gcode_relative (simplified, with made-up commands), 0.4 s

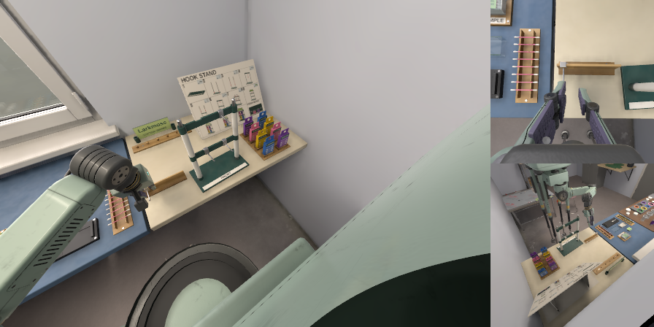R 633 76 117, 41 -1 -91, 0 -100 1, 22. Base. Camera 219 -42 591, 53 -35 -77, -56 -83 0

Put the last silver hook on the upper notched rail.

G91 G1 X17.4 Y19.7 Z-39.9 A0.2 B-0.1 C-0.7 S22.0
